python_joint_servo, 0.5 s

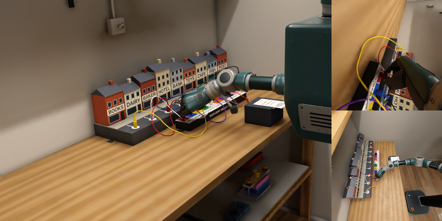R joints 36 47 -32 69 87 -36 -104, 705 -344 57, 74 -24 -63, 30 96 -1, 0, tips 14 40 123, 16 60 126, 7 45 62, -10 43 55, -22 43 50. Torso joints 694. Base. Camera -161 753 550, 63 -71 -32, -77 -64 -8
arm.servo_j([0.636, 0.821, -0.558, 1.210, 1.524, -0.636, -1.813])
arm.gripper.move(0.000)
arm.move_thumb(0.014, 0.040, 0.123)
arm.move_index(0.016, 0.060, 0.126)
arm.move_middle(0.007, 0.045, 0.062)
arm.move_ring(-0.010, 0.043, 0.055)
arm.move_little(-0.022, 0.043, 0.050)
torso.move(0.694)
base.move(0.000, 0.000, 0.000)

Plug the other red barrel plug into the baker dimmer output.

arm.servo_j([0.634, 0.828, -0.559, 1.218, 1.516, -0.633, -1.804])
arm.gripper.move(0.014)
arm.move_thumb(0.015, 0.025, 0.124)
arm.move_index(0.015, 0.068, 0.125)
arm.move_middle(0.006, 0.044, 0.073)
arm.move_ring(-0.010, 0.041, 0.062)
arm.move_little(-0.021, 0.040, 0.055)
